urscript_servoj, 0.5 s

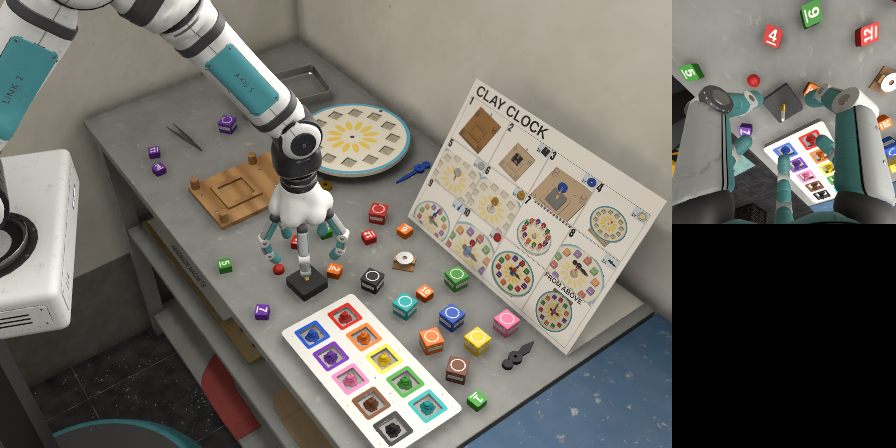R joints -12 33 116 0 31 74, 521 98 879, 0 0 -100, 47 -88 0, 87, tips 0 -52 146, 49 -16 146, 31 42 147, -31 42 147, -49 -16 146. Torso joints 718. Base. Camera 419 -855 1838, 12 72 -69, 98 -19 -3
servoj([-0.2088, 0.5839, 2.0167, -0.0026, 0.5362, 1.2926])
rq_move(114)
set_thumb([0.000, -0.052, 0.146])
set_index([0.049, -0.016, 0.146])
set_middle([0.031, 0.042, 0.147])
set_ring([-0.031, 0.042, 0.147])
set_little([-0.049, -0.016, 0.146])
set_torso([0.718])
set_base([0.000, 0.000, 0.0000])

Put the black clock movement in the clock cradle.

servoj([-0.2126, 0.7130, 1.9843, -0.0050, 0.4405, 1.3075])
rq_move(116)
set_thumb([0.000, -0.051, 0.147])
set_index([0.048, -0.016, 0.147])
set_middle([0.030, 0.042, 0.147])
set_ring([-0.030, 0.042, 0.147])
set_little([-0.048, -0.016, 0.147])
